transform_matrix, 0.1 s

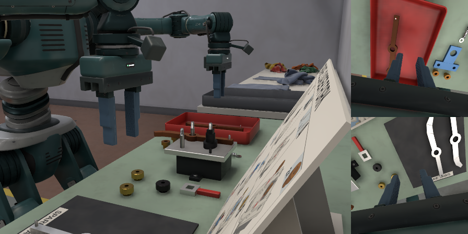R 453 -267 152, -1 0 -100, -16 -99 0, 41. L 459 265 131, 1 -1 -100, -2 -100 1, 27. Base. Camera 727 -672 294, -40 89 -24, 91 40 -2
right matrix: 0.988 -0.157 -0.008 0.453 -0.157 -0.988 -0.002 -0.267 -0.008 0.004 -1.000 0.152; gripper: 0.041
left matrix: 1.000 -0.017 0.008 0.459 -0.017 -1.000 -0.006 0.265 0.008 0.006 -1.000 0.131; gripper: 0.027
base: 0.000 0.000 0.000

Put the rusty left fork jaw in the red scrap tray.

right matrix: 0.988 -0.157 -0.008 0.453 -0.157 -0.988 -0.002 -0.267 -0.008 0.003 -1.000 0.152
left matrix: 1.000 -0.016 0.005 0.466 -0.016 -1.000 -0.005 0.205 0.005 0.005 -1.000 0.147
